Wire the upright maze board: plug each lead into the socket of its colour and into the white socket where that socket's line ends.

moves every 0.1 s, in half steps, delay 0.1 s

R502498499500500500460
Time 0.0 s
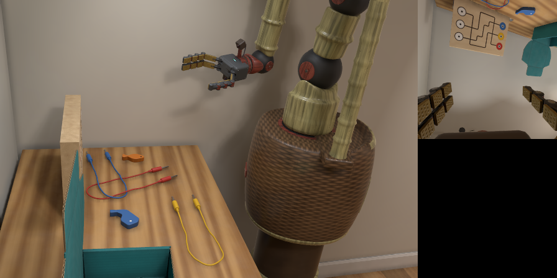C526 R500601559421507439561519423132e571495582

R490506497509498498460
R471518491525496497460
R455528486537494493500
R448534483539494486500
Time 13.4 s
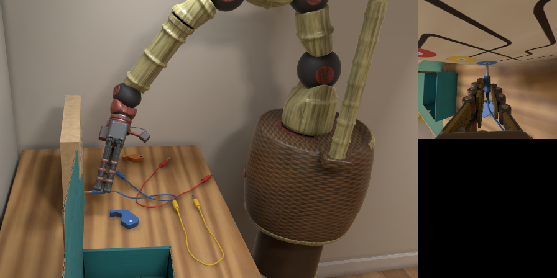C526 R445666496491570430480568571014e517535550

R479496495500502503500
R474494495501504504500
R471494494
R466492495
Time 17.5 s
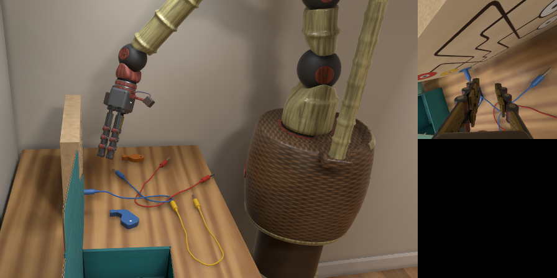C526 R445650520485590458516544588032e528512552

R512498553525526494500
R510500555525528494500
R512504553524530495500
R513508552525530497500
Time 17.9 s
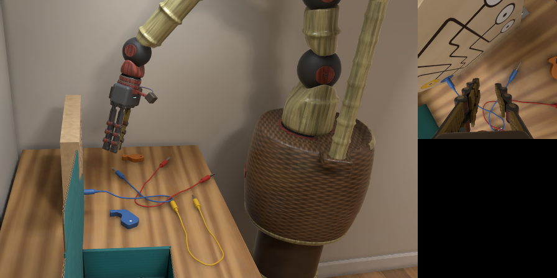C526 R447650530484596477535527590032e530507551

R511518546523528498500
R509530536524528499500
R507542522524530499500
R504546512524530502500
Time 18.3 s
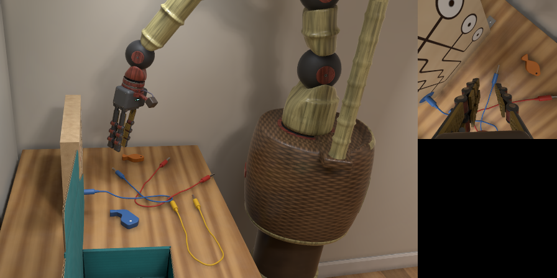C526 R449654539483598496552513584032e529506549

R502542506524530502500
R501534504522526503500
R500518503515518504500
hold
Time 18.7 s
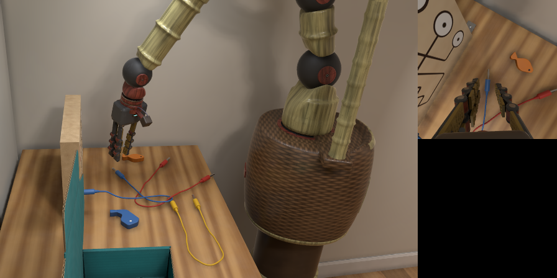C526 R448663541483597515568501573032e525512543

hold
hold
hold
R505508496500502500500
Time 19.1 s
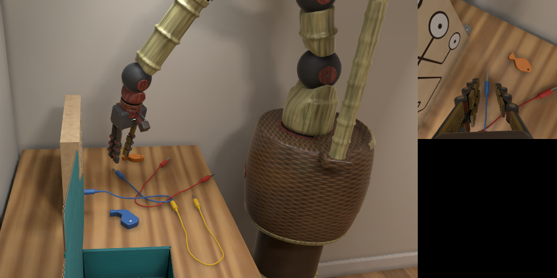C526 R448664541482597518571500571032e525514542

R508518494500504500500
R512534489500508500500
R512542486500508503500
R512546486498508501500
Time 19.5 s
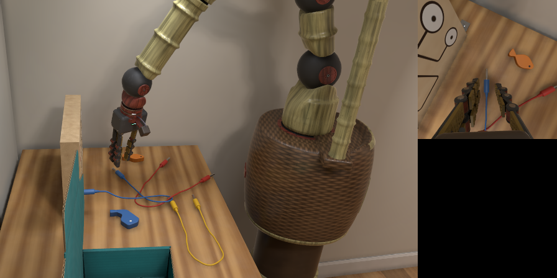C526 R450668540483597519573499569032e523516540

R510540493500506500500
R503532498
R504526499
R503518500
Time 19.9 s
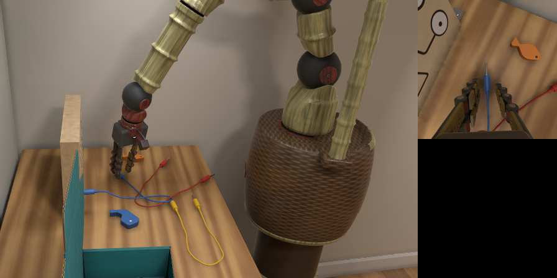C526 R451677538484597520576499566032e520522538

R501508502
R502502503498500501500
hold
hold
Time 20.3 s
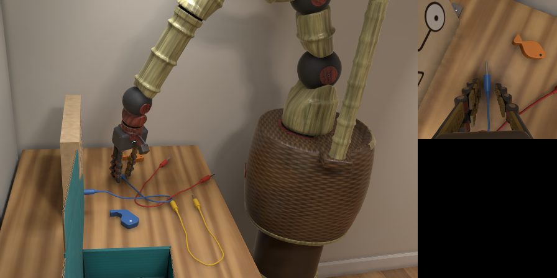C526 R451679537483597519575500566032e519524538

hold
R502502503502500499468
hold
hold
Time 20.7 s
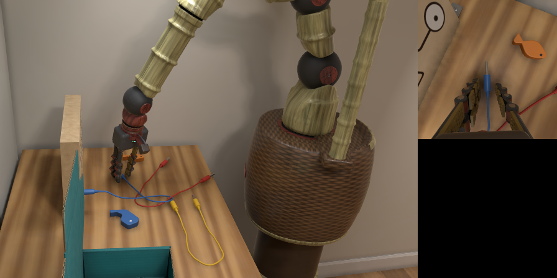C526 R451679537483597519575500566032e519524538

R504502502
hold
hold
hold
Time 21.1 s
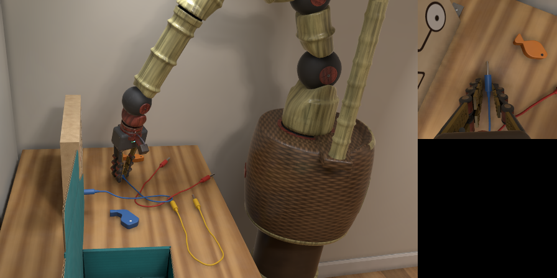C526 R450679537483597519575500566016e519524538

hold
hold
R505500504500500500500
R505488504
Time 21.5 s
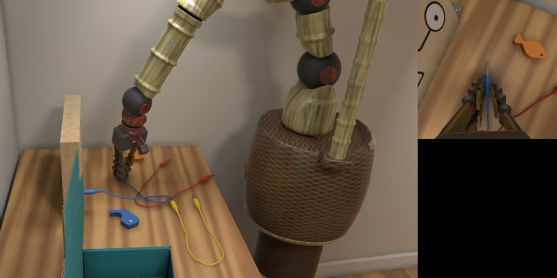C526 R451679537483597519575500566014e519524538

R505468504
R501448502506494501500
R501440502515486504500
R502440503524476505500
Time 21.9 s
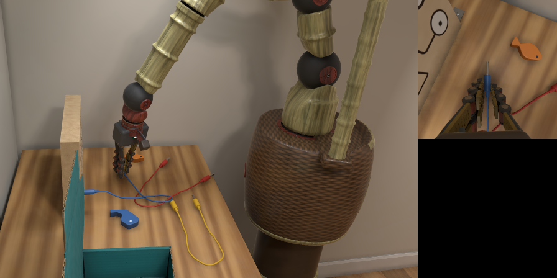C526 R451675538483596520575500567014e521521538

R502440503528470504500
R500442503528468502500
R498442504528470502500
R499444506530470500500
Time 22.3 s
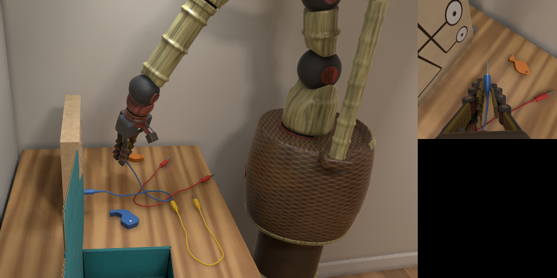C526 R451663538475591532561489579014e529516535

R500442507532470499500
R502442509530472498500
R498442511530472498500
R497442512532474496500
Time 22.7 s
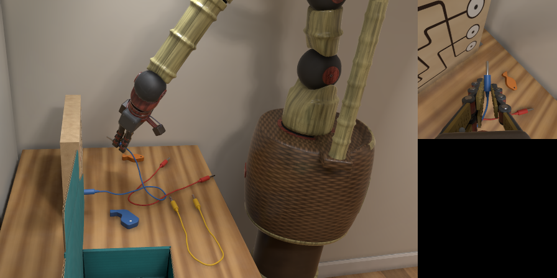C526 R450652539467583544543471586014e535512533

R496442515534474495500
R496444515530474490500
R497446517524474485500
R496444515519474481500
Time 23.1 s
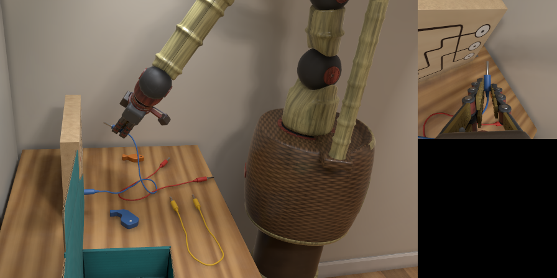C526 R449641541461574555525452584014e538509531

R495444516515472479500
R484458519515472479500
R473480525515474479500
R462506526516476481500
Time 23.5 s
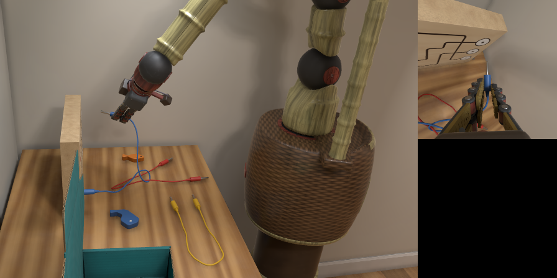C526 R447631544460573555501440580014e541503534

R458518524519476486500
R464524522516482491500
R473518517
R483510515
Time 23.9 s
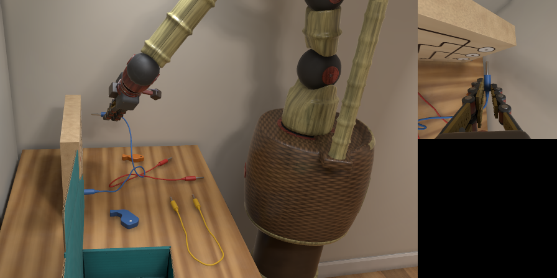C526 R439634549459571557482432571014e534507534

R493502508
hold
hold
hold
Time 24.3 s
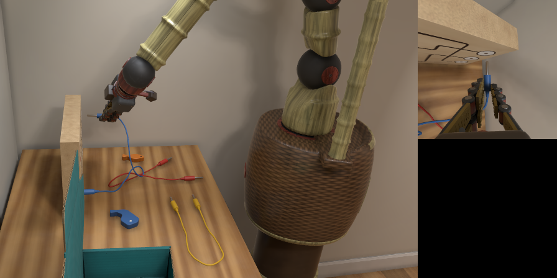C526 R436636550459571557482432571014e532509534

R498498501502498499500
R494498502502496499500
R488496501500496497500
R486496501500496497500
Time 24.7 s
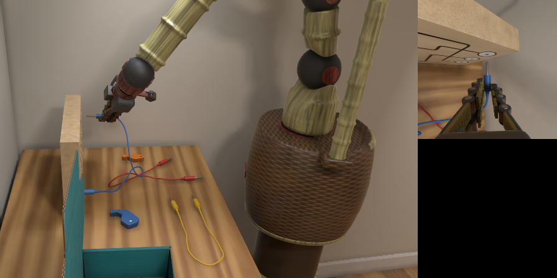C526 R436636550459571557480431570014e531509534

R484494499
R486496498500498500500
R485496496
R485498496
